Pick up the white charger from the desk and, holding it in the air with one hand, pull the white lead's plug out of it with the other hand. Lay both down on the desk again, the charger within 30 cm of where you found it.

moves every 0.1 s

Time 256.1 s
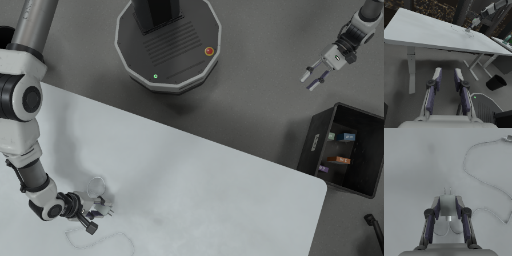C582 R435761220543589483443512419033e412660289 L600754321432528433427471562028e617666381

R554493507509516491500 L472492459513496506500
R554493508509516491500 L471492460514495506500
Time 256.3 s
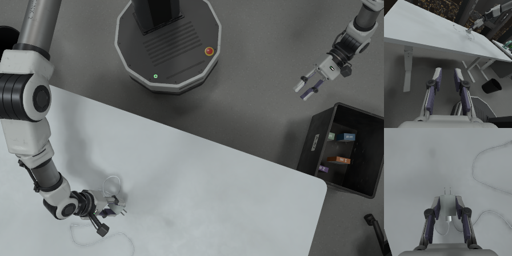C582 R448759221547587484434523429033e417659288 L593752310432533434427461556028e612663374

R553492508509516492500 L471491460513495505500
R553492507508516492500 L471492461513495505500
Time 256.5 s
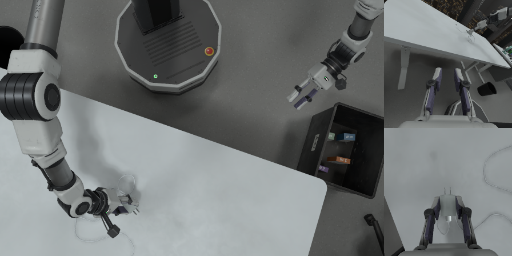C582 R458758222549585484427530438033e423657288 L587751302433537435426453549028e606660368

R554492508508516493500 L471491460513494505500
R554492508508517493500 L470491461513494505500
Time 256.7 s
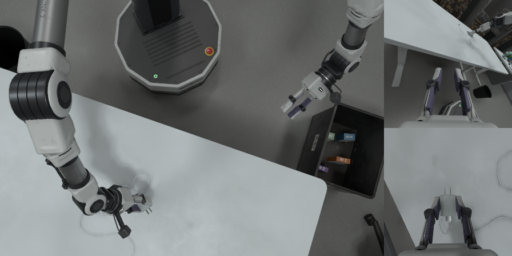C582 R469757223551584483423537448033e429655288 L581749294434540436427446542028e599658363

R554492508509517493500 L469491461512494504500
R553492508508517492500 L469491462512493504500
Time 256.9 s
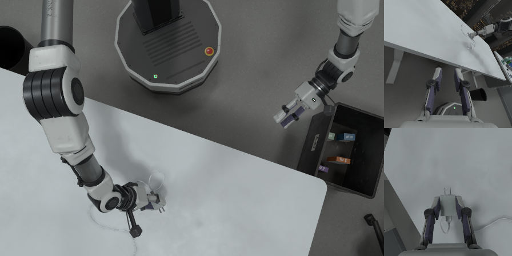C582 R480756224553583481419543460033e436654289 L575748287436544437427441534028e592657358

R553492509508516492500 L468490462512492504500
R552492509508516493500 L468490463511492504500
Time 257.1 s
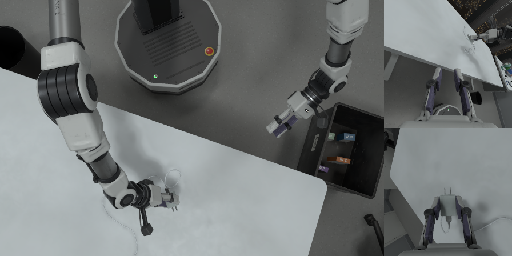C582 R490754226555581480417549472033e443653290 L569746279438548438427437525028e585655353

R552491509508517493500 L467490464510492504500
R553491510508517493500 L466491464510491503500
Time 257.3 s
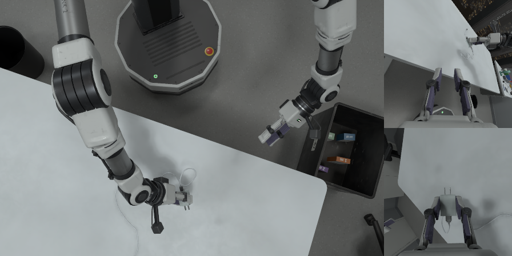C582 R501753227556580478417554485033e450652291 L562745272440550438428433516028e577654350

R553491511507517492500 L465490464510491503500
R552491510507516492500 L465490465509491503500
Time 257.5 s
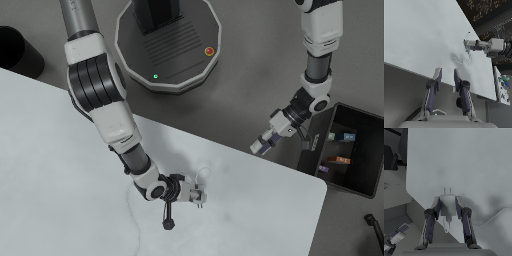C582 R511751229557578475419558498033e458652294 L555743264442554439428431507028e570654347

R549492510507516492500 L466490467508490504500
R544492510506515493500 L469490471507490504500
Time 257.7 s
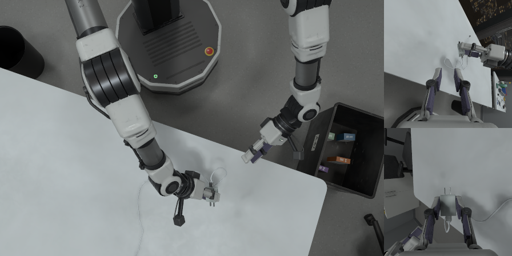C582 R521750231558577473422562510033e464652296 L548742258445556438430429498028e563654345

R535494510505512494500 L474491477505492503500
R525495508503508496500 L481493484503494502500
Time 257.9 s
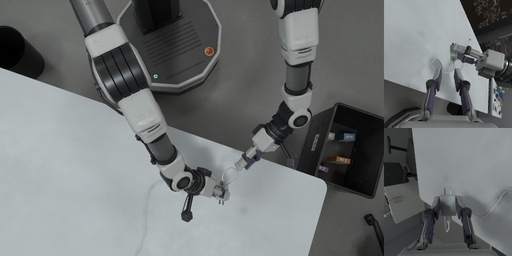C582 R528749232558576471425564518033e470652299 L543740253447557438431428492028e557654344

R516497506502505497500 L487495491502496501500
hold
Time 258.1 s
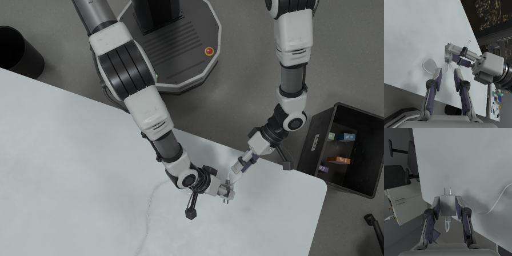C582 R531749233559575470427565521033e472652300 L541740251448558437432428489028e555655343

L498498500
R499498502
hold
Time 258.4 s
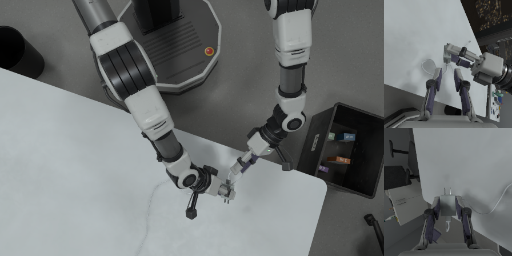C582 R531749233559575470427566521033e472652300 L541739251448558437432428489028e554655343

hold
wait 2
L501498503
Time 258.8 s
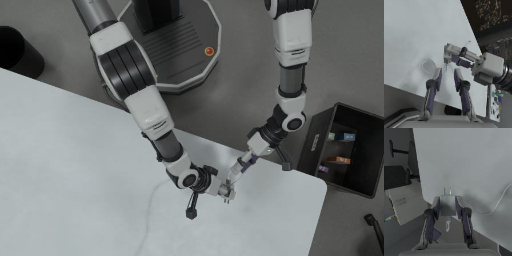C582 R531749233559575470427565521033e472652300 L541739251448558437432428489028e554655343

hold
L500498503
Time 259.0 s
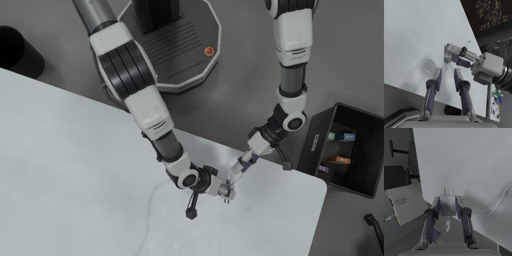C582 R531749233559575470427565521033e472652300 L541739252448558437432428489028e554654343

hold
hold
L498501500
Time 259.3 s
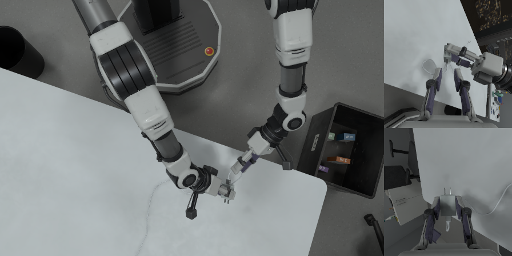C582 R531749233559575470427565521033e472652300 L541739252448558437432428489028e554654343

L496504498
L493508495501499500500
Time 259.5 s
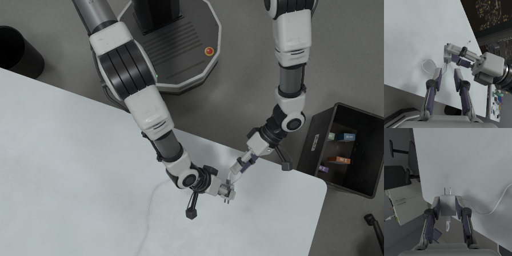C582 R531749233559575470427565521033e472652300 L540740251448558437432428489028e554655343

L491510492
L489512490501499499500
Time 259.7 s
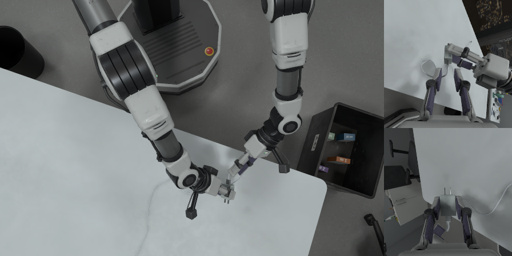C582 R531749233559575470427565521033e472652300 L539742250449559437432428488028e553658342

L489511490500499499500
L490509492
